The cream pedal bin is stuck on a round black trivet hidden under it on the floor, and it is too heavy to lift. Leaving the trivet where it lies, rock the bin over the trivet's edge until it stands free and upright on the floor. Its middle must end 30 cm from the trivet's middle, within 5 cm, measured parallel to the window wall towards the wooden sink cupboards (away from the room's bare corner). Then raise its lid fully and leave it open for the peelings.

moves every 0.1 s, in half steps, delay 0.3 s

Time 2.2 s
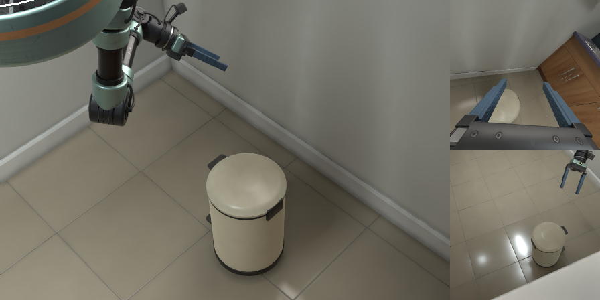C549 R481779565582556497525459412080e421741491

hold
R500502500501502501500
R499508501504506501500
R497516506509512502500
R493524510514520505500
R492530512519524506500
R492532512521526506500
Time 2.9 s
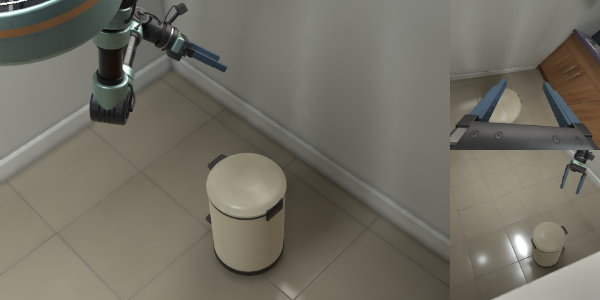C549 R480780565582557496522461411080e422741492

R492534512521526506500
R491534513520526508500
R491534513520528508500
R492534514520528508500
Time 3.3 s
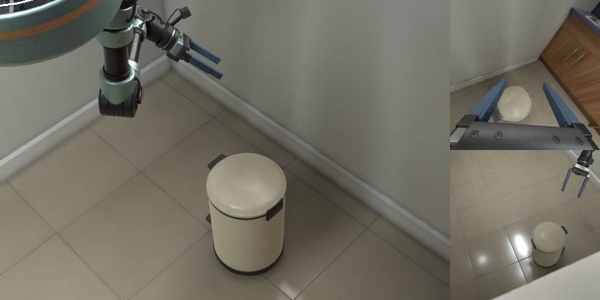C549 R479787567578561489506476403080e425743498

R492534514520526508500
R489534515521526506500
R489534515523526508500
R489534515522526509500
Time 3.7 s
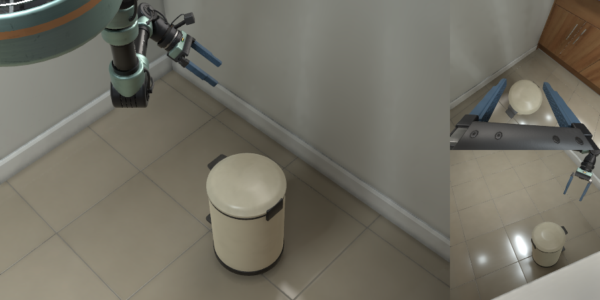C549 R477794570572567484486491401080e431743505

R491534516520526508500
R491534516521528506500
R491534516523528508500
R489534515522526509500
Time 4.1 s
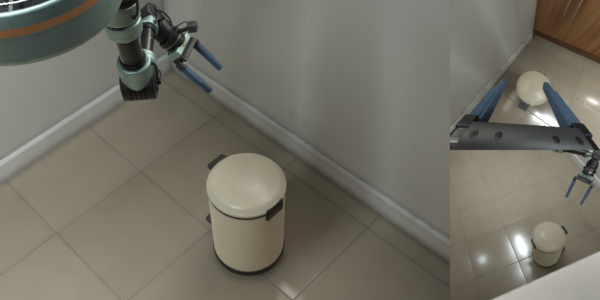C549 R475802574565574481466505406080e436743511

R491534516520526508500
R491534516521526506500
R491534516521526506500
R488534516520526508500
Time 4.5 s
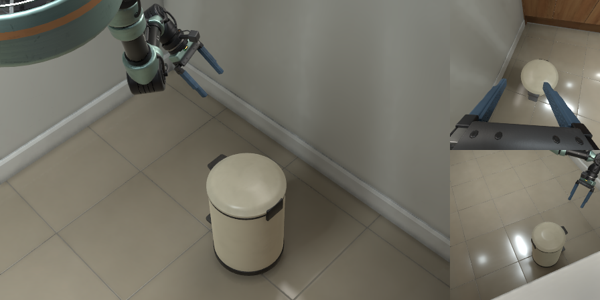C549 R473810577557580481447518417080e439742515

R491532516520526508500
R492532514520526508500
R493524513517520505500
R496516510510512504500
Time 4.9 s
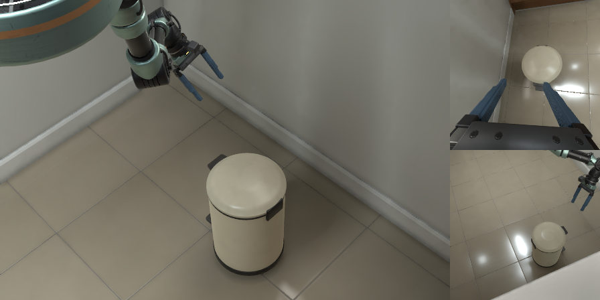C549 R470817581549585483430527433080e442741519

R496508504506506503500
R499502501
hold
hold
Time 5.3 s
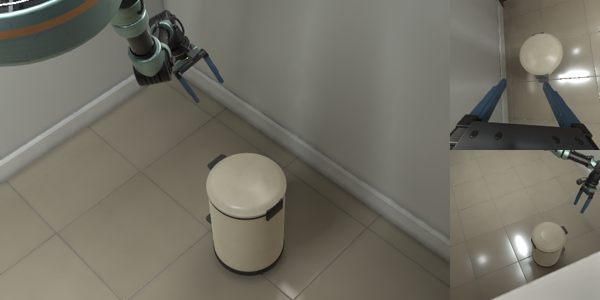C549 R469822583544589486421531446080e443740521

R500502500
R500506500
R500514500e501514501
R500524500e501528499
R500530500e501536499
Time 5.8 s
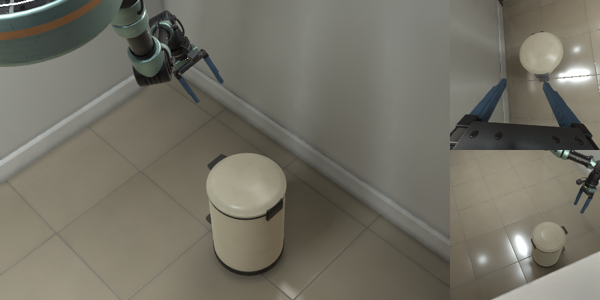C549 R469822583544589486421531447080e443740521

R500538500e500538500
R500546500e500540503
R500552500e500540506
R500548500e502540504
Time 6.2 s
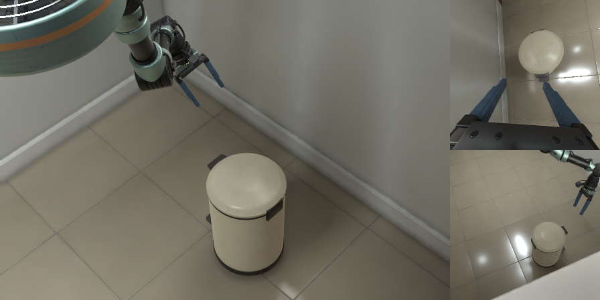C549 R469828583544589486421531447080e443745521

R500542500e501540501
R500538500e500540500
R499536501e500540500
R500538500e500540500
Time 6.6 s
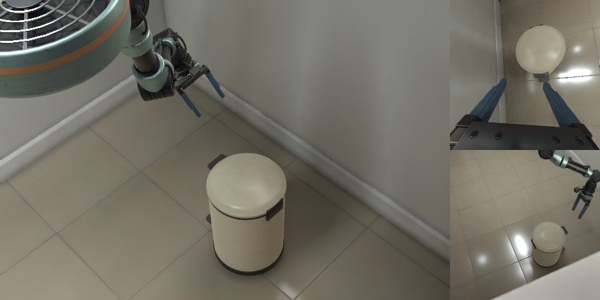C549 R469838583544589486421531447080e443754522

R500538500e500540500
R500542500e499540501
R500540500e499540501
R500536500e500540500
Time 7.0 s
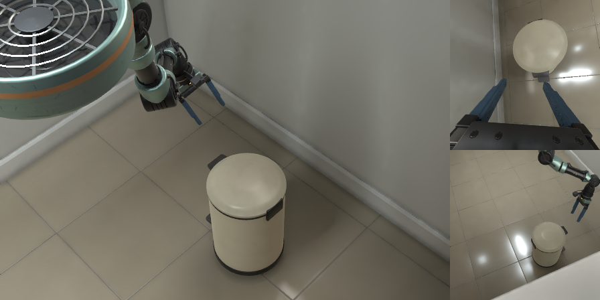C549 R469847583544589486421531447080e443763522

R500538500e500540500
R500540500e500540500
R500540500e501540501
R500538500e500540500
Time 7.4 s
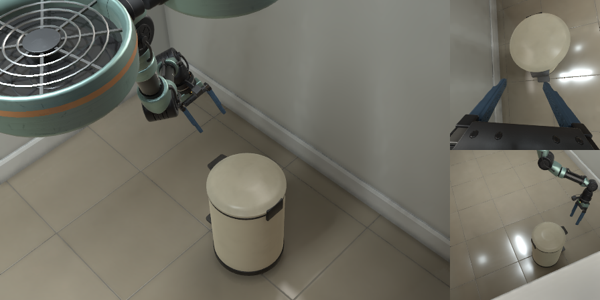C549 R469856583544589486421531447080e443772522

R500538500e499540501
R500540500e499540501
R500540500e500540500
R500540500e500540500
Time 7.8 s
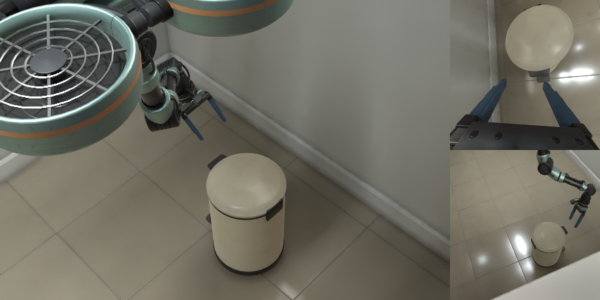C549 R469865583544589486421531447080e443781522

R500538500e500540500
R500540500e500540500
R500540500e500540500
R500538500e500540500
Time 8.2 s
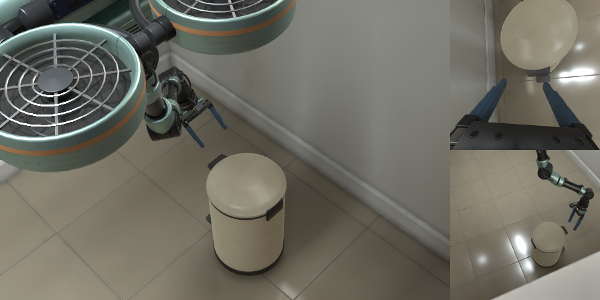C549 R469874583544589486421531447080e443790522

R500532500e499540499
R500524500e498538496
R500516500e500526497
hold
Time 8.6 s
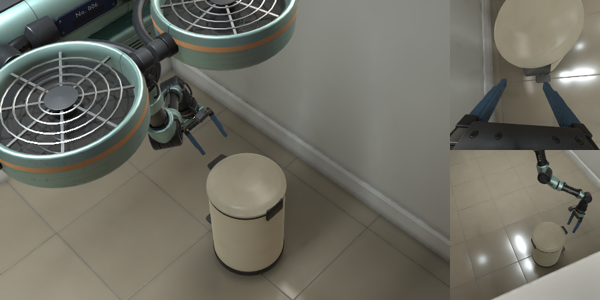C549 R469882583544589486421531447080e443799522

hold
hold
hold
R500514500
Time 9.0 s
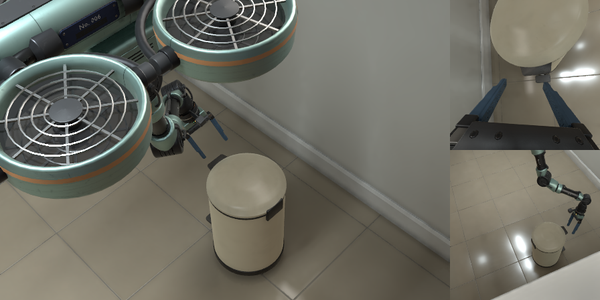C549 R469886583544589486421531447080e443804521

R500530500
R501554499
R504574496
R511580488
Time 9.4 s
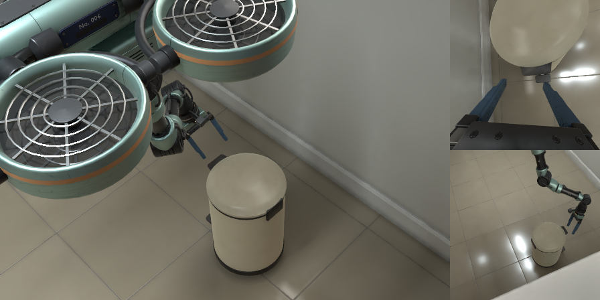C549 R469887583544589486421531447080e443804521

R520572481
R526552475
R524530473501498501500
R523510475
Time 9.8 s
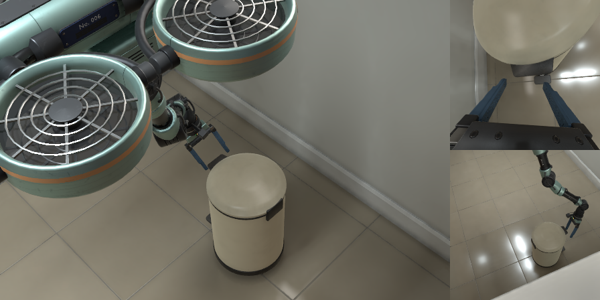C549 R471902582544589486421531447080e445801530

R520498478503498503500
R517490478504500504500
R517486475504500504500
R523484472504500504500
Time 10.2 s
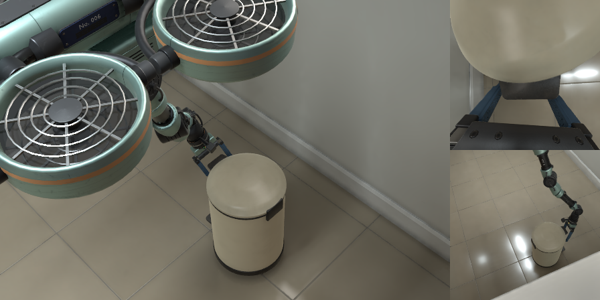C549 R476909576544589487421531446080e446801530

R524484471504498504500
R524484468503498503500
R525488466501500501500
R528492463501500501500
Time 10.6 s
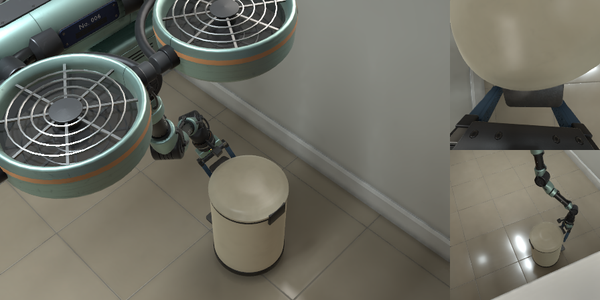C549 R479906572539592492420530448080e443805516

R531498460
R534502460
R534502463
R538504462
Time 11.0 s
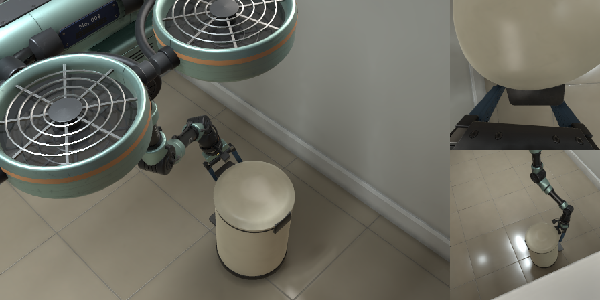C549 R483904565535593495418528450080e436807508

R539506460
R544508459497498497500
R545512460497498494500
R545514463495500493500
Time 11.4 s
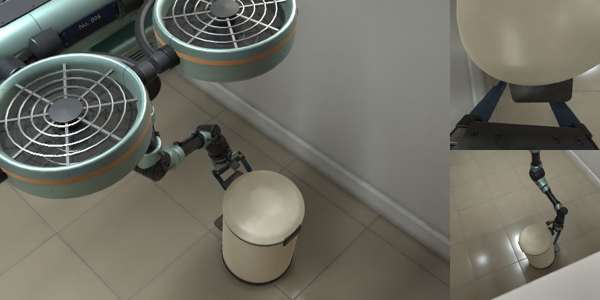C549 R491904557536593495419528449080e433807505

R546516461494500495500
R549514461496500496500
R549516458496500496500
R548518457494500495500
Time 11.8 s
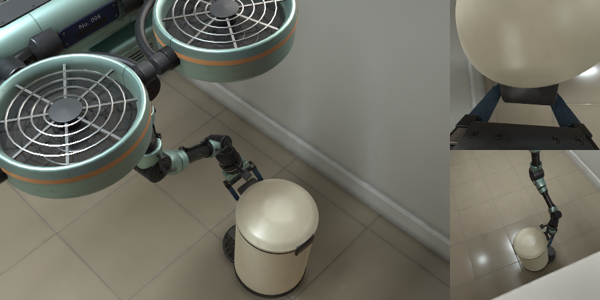C549 R500907548539592493420530448080e435807505

R546518456494500495500
R543518456496500496500
R543516456496500496500
R541514456
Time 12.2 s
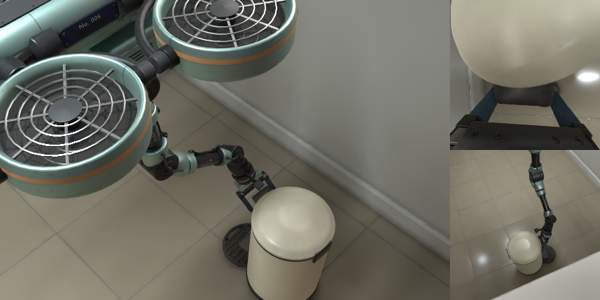C549 R510910540541590490421530447080e439807506

R543508456
R539502463499500499500
R535500467
R527498473
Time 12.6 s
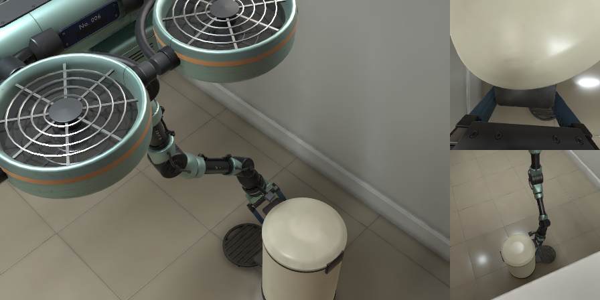C549 R519914530544589487422531446080e445806508

R522498479
R512498490
hold
hold
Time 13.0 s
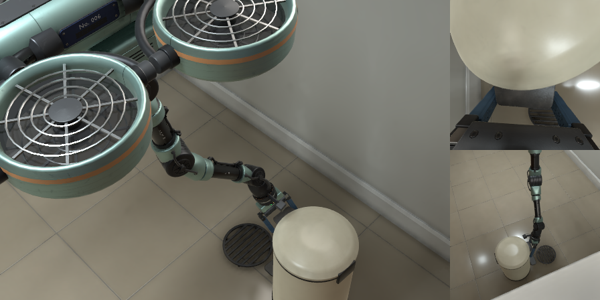C549 R526914523544589487422531446080e449805508

R503488508496498496500
R506476520491498495500
R510462531484496494500
R514450535478494491500
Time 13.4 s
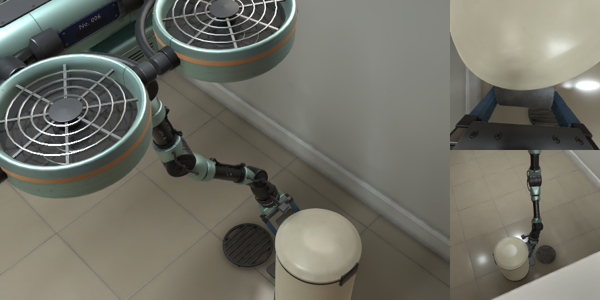C549 R527914522544589487422531446080e450805508

R512446528480494492500
R506448517484494494500
R502446507490496496500
R501440501
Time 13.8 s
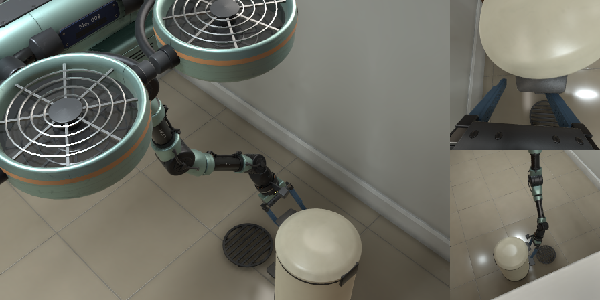C549 R530906527549585478425528440080e449805509

R504430498
R507422493
R512414487
R518410481
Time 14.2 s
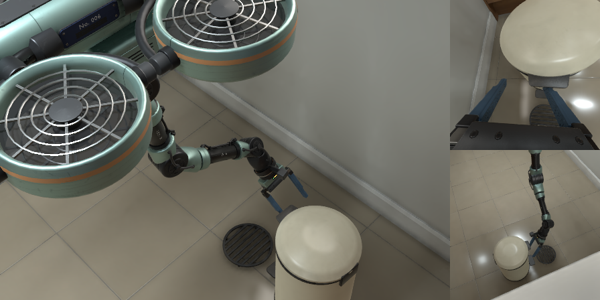C549 R530894530552581473427525436080e444806508

R522410476503500500500
R527412471504498501500
R532416465503498503500
R538418459506498503500
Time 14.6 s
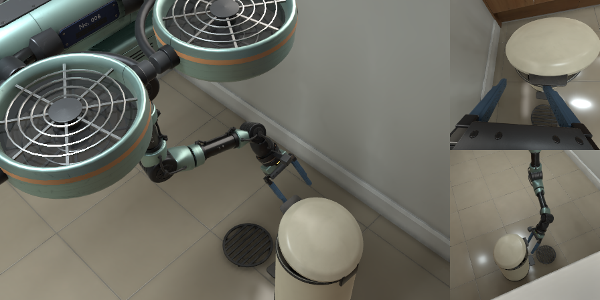C549 R533875527552581474427526436080e437807505

R542424454507498504500
R545430451507496504500
R549436447509496502500
R550442443509498502500
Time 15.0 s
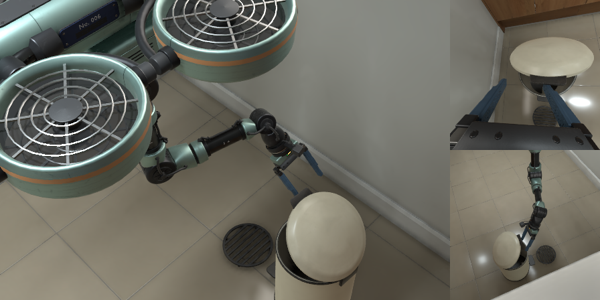C549 R539856519551583478428527436080e438807504

R553448440507498504500
R555454437507498504500
R557462435507498504500
R555470437506498503500
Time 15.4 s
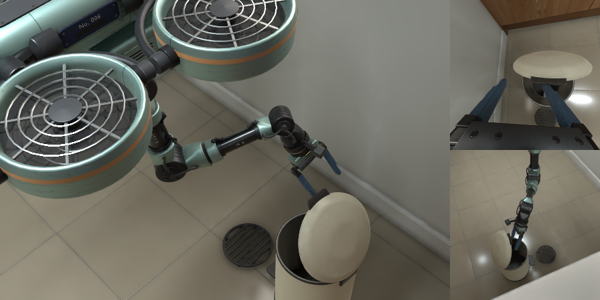C549 R550841508549586485428529437080e447806504

R551480441504498501500e559478481
R546486447503498503500
R539492454
R534496463
